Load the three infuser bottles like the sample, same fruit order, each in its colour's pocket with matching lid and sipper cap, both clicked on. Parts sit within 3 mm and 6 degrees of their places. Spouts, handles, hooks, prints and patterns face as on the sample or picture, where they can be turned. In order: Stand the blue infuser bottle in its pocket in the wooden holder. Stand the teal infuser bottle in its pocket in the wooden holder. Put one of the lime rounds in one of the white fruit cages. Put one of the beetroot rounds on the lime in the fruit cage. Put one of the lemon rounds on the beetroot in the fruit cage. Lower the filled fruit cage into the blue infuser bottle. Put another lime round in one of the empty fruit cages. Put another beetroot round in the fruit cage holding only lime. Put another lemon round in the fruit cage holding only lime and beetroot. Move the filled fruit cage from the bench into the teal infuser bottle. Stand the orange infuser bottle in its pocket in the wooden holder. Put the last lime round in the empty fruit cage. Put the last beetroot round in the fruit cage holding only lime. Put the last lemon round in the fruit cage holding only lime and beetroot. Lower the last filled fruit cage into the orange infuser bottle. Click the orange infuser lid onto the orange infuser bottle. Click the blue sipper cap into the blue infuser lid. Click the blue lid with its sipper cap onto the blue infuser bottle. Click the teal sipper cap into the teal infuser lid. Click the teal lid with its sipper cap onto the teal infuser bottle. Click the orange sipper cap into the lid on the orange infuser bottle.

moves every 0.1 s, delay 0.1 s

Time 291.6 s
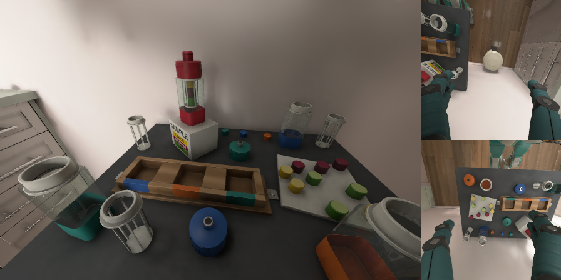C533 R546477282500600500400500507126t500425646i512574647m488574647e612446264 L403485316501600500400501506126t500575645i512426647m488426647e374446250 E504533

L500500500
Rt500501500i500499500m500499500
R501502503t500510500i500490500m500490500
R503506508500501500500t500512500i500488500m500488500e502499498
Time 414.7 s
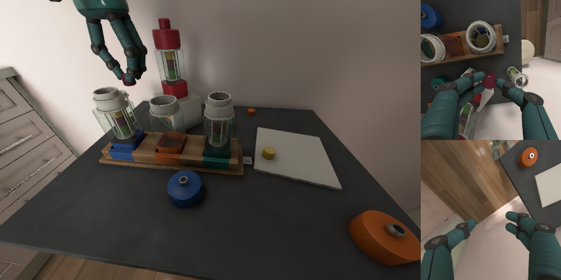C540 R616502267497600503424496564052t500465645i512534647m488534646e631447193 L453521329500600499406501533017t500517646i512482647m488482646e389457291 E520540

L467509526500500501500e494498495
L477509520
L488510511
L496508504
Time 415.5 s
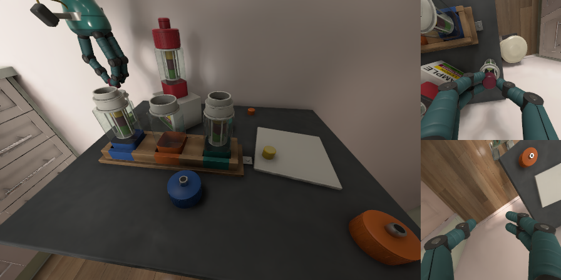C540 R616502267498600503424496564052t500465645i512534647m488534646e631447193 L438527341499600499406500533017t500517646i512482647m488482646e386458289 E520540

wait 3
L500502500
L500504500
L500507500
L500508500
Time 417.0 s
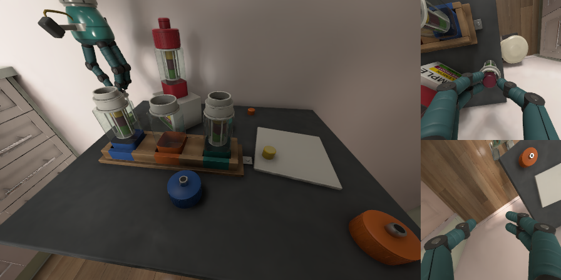C540 R616502267498600503424496564052t500465645i512534647m488534646e631447193 L438531341499600499405500533023t500520646i512480647m488480646e386460289 E520540

Lt500505500i500497500m500497500
hold
L500498500
L501492499
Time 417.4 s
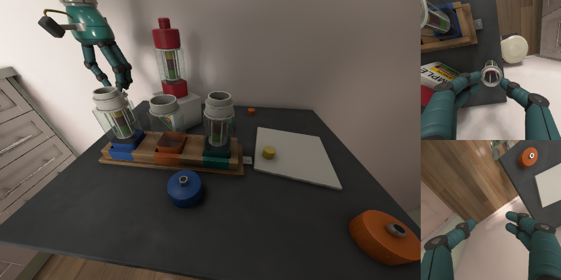C540 R616502267498600503424496564052t500465645i512534647m488534646e631447193 L438531341499600499406500533032t500525646i512476647m488476646e386460289 E520540

L506486496
L517482488500501499500
L528481479500502499500
L538485473500503500500
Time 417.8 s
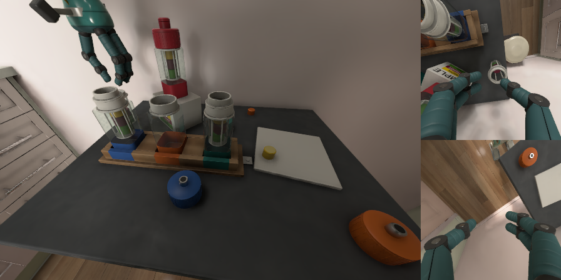C540 R616502267498600503424496564052t500465645i512534647m488534646e631447193 L443524337500600499406501534032t500525646i512476647m488476646e386458289 E520540

L544490470499504500500
L547493471499504500500e522501516
L548493472500503500500e527501518
L549493474500503500500e531502519
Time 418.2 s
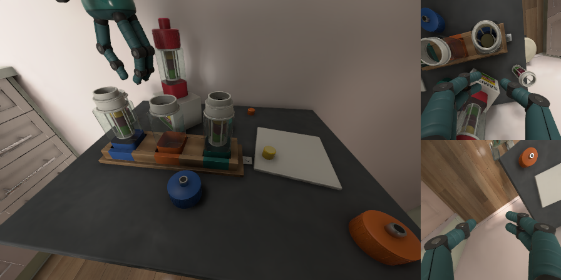C540 R616502267498600503424496564052t500465645i512534647m488534646e631447193 L462520325500600499408500539032t500525646i512476647m488476646e392458294 E520540

L550494476499503500500
L550493478500503500500
L551493479500504499500
L552492480500504499500
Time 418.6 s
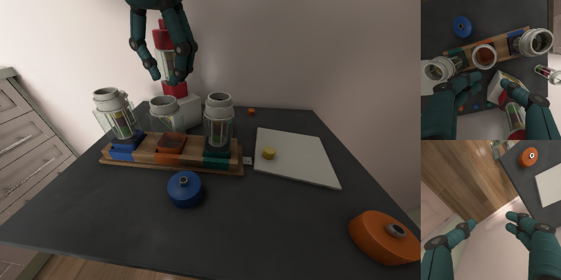C540 R616502267498600503424496564052t500465645i512534647m488534646e631447193 L484517315499600499410500543032t500525646i512476647m488476646e408459303 E520540

L552492483500503500500
L553493485500503500500
L553497486500504500500e552498506
L552504488500504499500e551500502
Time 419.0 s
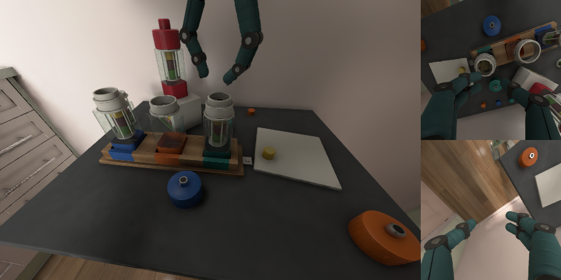C540 R616502267498600503424496564052t500465645i512534647m488534646e631447193 L507514307499600499412500548032t500525646i512476647m488476646e430460308 E520540

L548515490500503499500
L540531493500503499500
L530543496500504500500
L521548498500504500500
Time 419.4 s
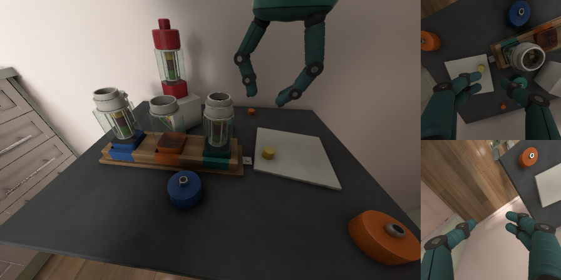C540 R616502267498600503424496564052t500465645i512534647m488534646e630447193 L526524304500600498415500552032t500525646i512476647m488476646e450464309 E520540

L516546498501503499500
L512539498501502499500
L508528499
L504517500500501499500
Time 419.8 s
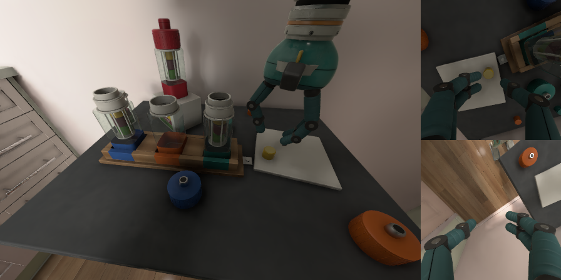C540 R616502267498600503424496564052t500465645i512534647m488534646e631447193 L533542303499600499417500556032t500525646i512476647m488476646e458475306 E520540

L501510500
hold
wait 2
L500500500
hold
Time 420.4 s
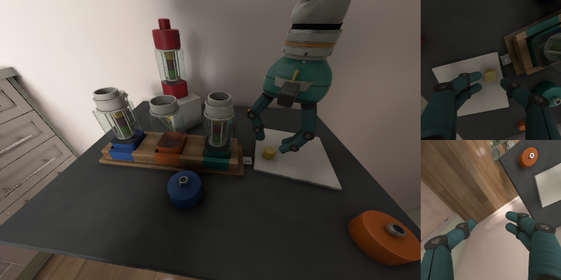C540 R616502267498600503424496564052t500465645i512534647m488534646e631447193 L534546303500600499417501556032t500525646i512476647m488476646e459478305 E520540

hold
L501504500
L501508501
L500513501
L500515500t500495500i500504500m500504500e502504499
L500512500t500494500i500505500m500505500
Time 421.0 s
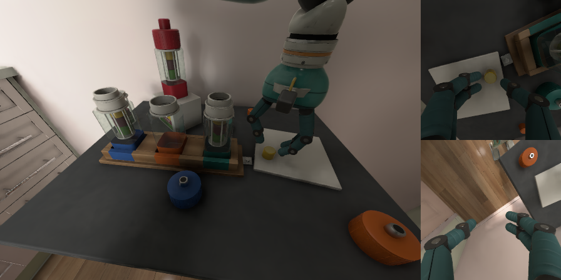C540 R616502267498600503424496564052t500465645i512534647m488534646e631447193 L534549303500600499417501556032t500525646i512476647m488476646e459480305 E520540

L500507500i500505500
L500504500t500494500i500505500m500505500
Lt500494500i500505500m500505500
Lt500497500i500505500
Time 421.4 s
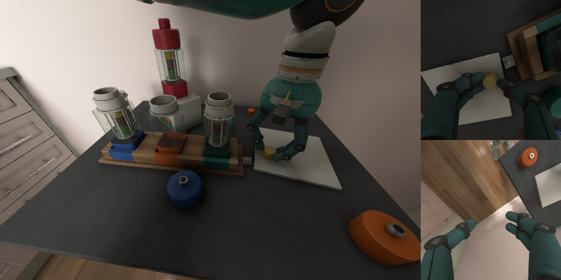C540 R616502267498600503424496564052t500465645i512534647m488534646e631447193 L534553303500600499417501556021t500519646i512481647m488481646e460481305 E520540

Lt500497498i500502499m500501499
Lt500494497i500504498m500503498
hold
Lt500494498m500504499
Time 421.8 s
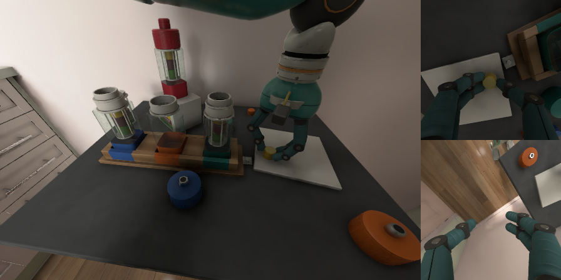C540 R616502267498600503424496564052t500465645i512534647m488534646e631447193 L534553303500600499417501556018t500517645i512482647m488482646e460481305 E520540

hold
L500499500
L499494500
L497487500
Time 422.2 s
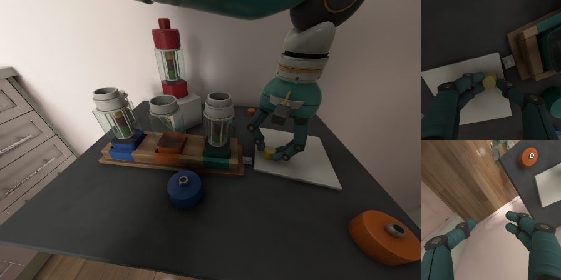C540 R616502267498600503424496564052t500465645i512534647m488534646e631447193 L534552303500600499417501556018t500517645i512482646m488482646e460480305 E520540

L494476500
L491465501
L489455501
L488450501
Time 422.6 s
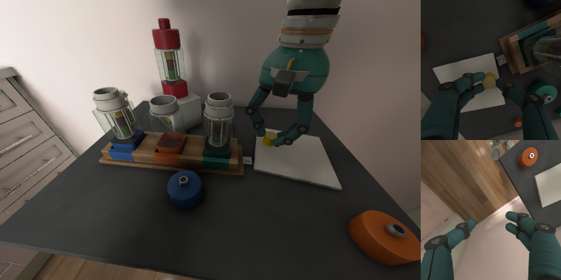C540 R616502267498600503424496564052t500465645i512534647m488534646e631447193 L531540303500600499417501556018t500517645i512482646m488482646e457475306 E520540

L486448502
L482451502
L472459504e474475503
L462469507e464480503
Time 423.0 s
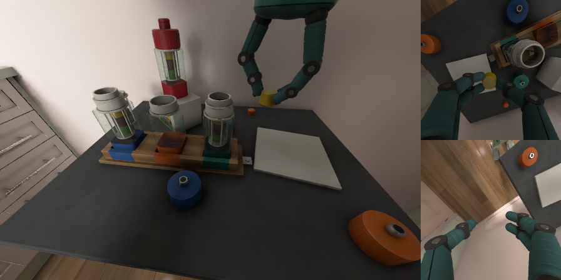C540 R616502267497600503424496564052t500465645i512534647m488534646e631447193 L523518304501600499417501556018t500517645i512482646m488482646e450464309 E520540

L454485510e455490501
L449499512
L449504514
L449507514
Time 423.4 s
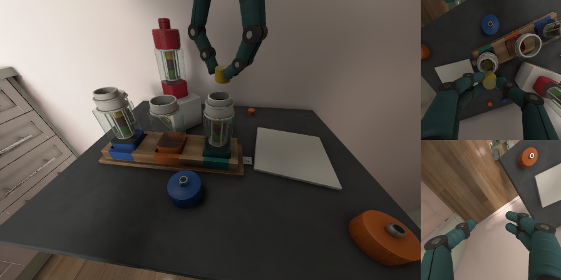C540 R616502267497600503424496564052t500465645i512534647m488534646e631447192 L503513309501600499417501556018t500517645i512482646m488482646e431459309 E520540

L450508516
L451508519
L452508520
L451508522
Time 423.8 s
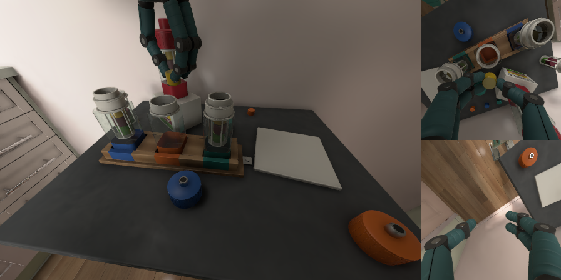C540 R616502267497600503424496564052t500465645i512534647m488534646e631447193 L481516316501600499417501556018t500517645i512482646m488482646e410460303 E520540

L452507523500500501500e466493481
L453507525
L454507526
L455509527
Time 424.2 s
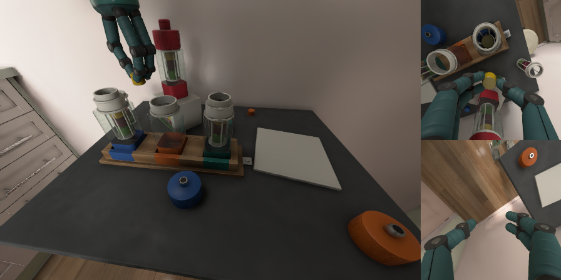C540 R616502267498600503424496564052t500465645i512534647m488534646e631447192 L460520326500600499417501556018t500517645i512482646m488482646e394458295 E520540

L458508528
L460508528
L468509523
L478509516
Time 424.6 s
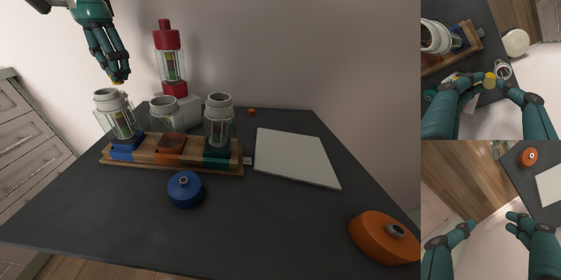C540 R616503267498600503424496564052t500465645i512534647m488534646e631447192 L442524338500600499417501556018t500517645i512482646m488482646e387458289 E520540

L489510508
L497508503
L501505500
L501502500
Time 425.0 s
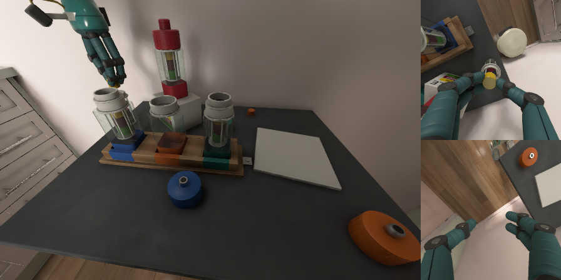C540 R616503267498600503424496564052t500465645i512534647m488534646e631447193 L438527341500600499417501556018t500517645i512482646m488482646e386459289 E520540

hold
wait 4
L499501500
L498504501
L498507501
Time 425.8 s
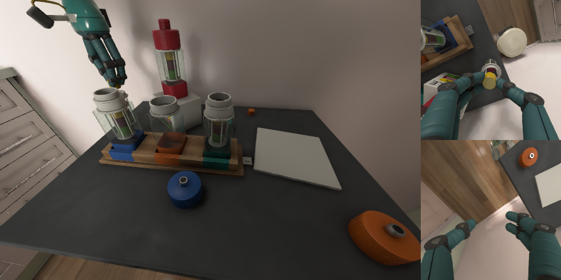C540 R616503267498600503424496564052t500465645i512534647m488534646e631447193 L438528341500600499417500556018t500517645i512482646m488482646e386459289 E520540

L499508500
L499508500t500495499i500505499m500504499
L500506500t500496499i500504499m500503499
Lt500499500i500501500m500501500
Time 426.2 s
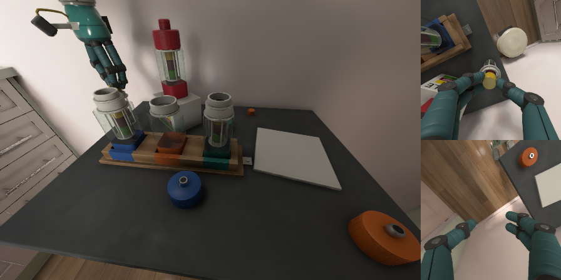C540 R616503267498600503424496564052t500465645i512534647m488534646e631447193 L437531341500600499417500556018t500517645i512482646m488482646e386461289 E520540

L500500500t500501500i500499500m500499500
Lt500502500i500498500m500498500
Lt500503500i500496500m500496500
Lt500504500i500495500m500495500
